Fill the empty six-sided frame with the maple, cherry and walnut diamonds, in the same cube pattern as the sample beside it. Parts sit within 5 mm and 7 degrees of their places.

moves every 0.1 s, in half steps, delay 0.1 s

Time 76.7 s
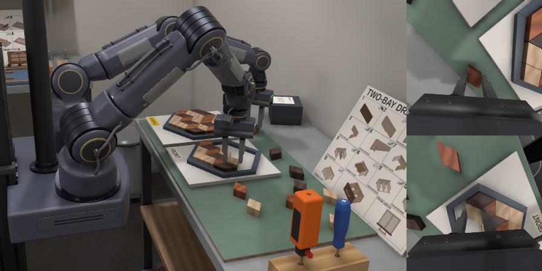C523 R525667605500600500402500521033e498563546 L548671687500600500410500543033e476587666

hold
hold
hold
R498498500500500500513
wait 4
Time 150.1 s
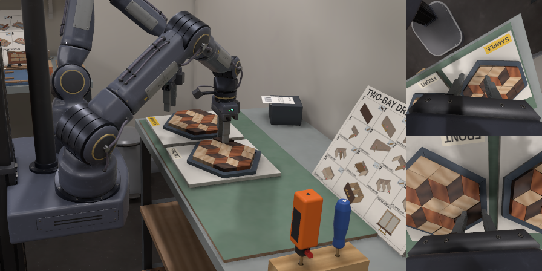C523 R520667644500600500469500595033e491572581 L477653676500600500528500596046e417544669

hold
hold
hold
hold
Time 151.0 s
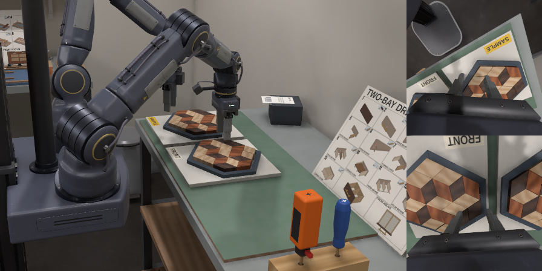C523 R520662644500600500469500595055e491570580 L477653676500600500528500596046e417544669

R508466436
R511466416
R514468406
R512470404
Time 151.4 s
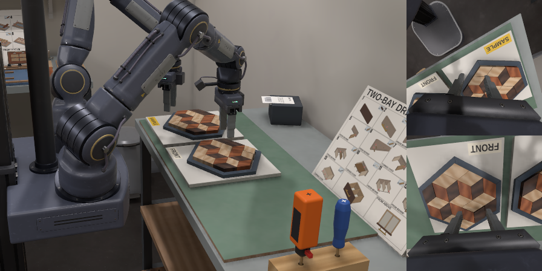C523 R522655629500600500469500595055e490562569 L477653675500600500528500596046e417544669

R512474406e496470427
R511476408
R512478406
R513478408
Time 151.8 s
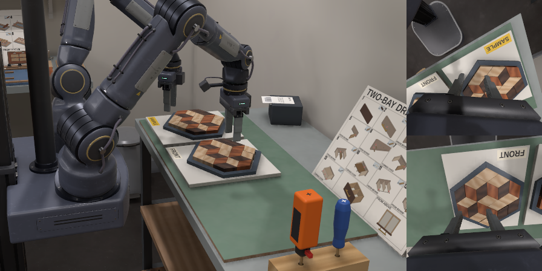C523 R525650609500600500469500595055e488555552 L477653675500600500528500596046e417544669

R513480408
R512482406
R511486410
R510488412
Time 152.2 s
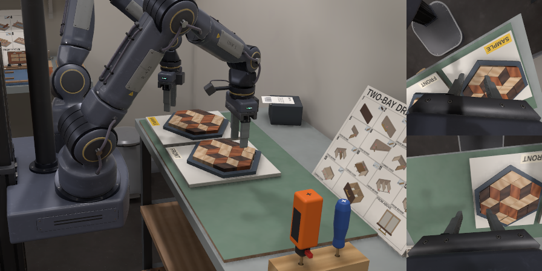C523 R528646589500600500469500595055e483550539 L477653675500600500528500596046e417544669

R508490428
R506494452
R503496474
hold
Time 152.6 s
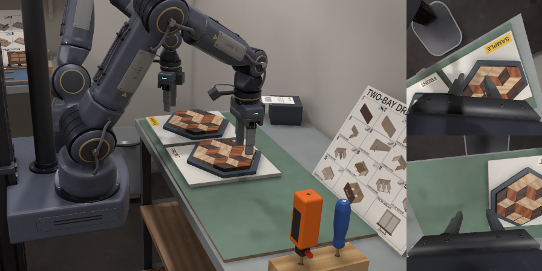C523 R530644575500600500470500595055e479548530 L477653675500600500528500596046e417544669

hold
hold
hold
hold
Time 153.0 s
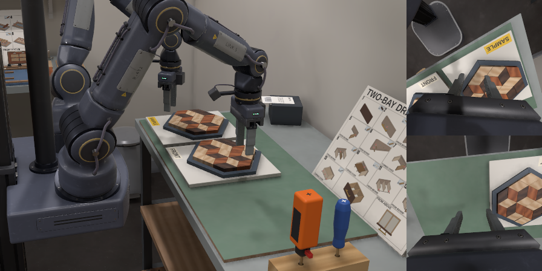C523 R530644575500600500469500595055e478548529 L477653675500600500528500596046e417544669

hold
hold
hold
hold
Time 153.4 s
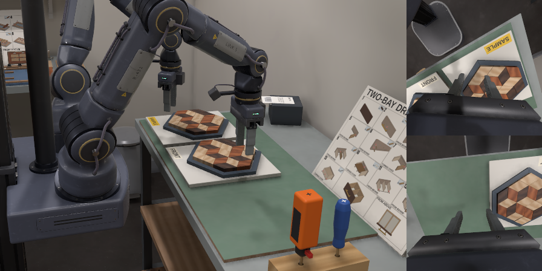C523 R530644575500600500469500595055e478548530 L477653675500600500528500596046e417544669

hold
hold
hold
hold
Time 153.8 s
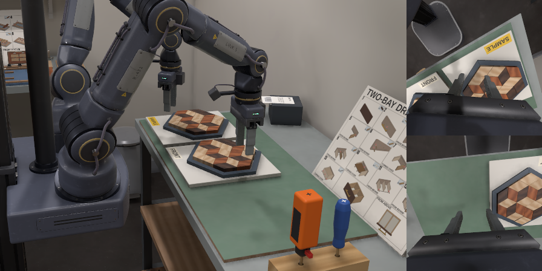C523 R530644575500600500469500595055e478548530 L477653675500600500528500596046e417544669

done
